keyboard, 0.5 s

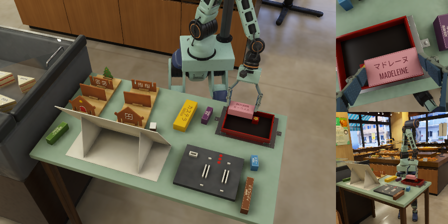R 324 1104 1070, -14 90 -41, -94 1 33, 112. Base. Camera 1180, -1 73 68, 100 1 0

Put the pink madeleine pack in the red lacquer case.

> f21 w1 x9
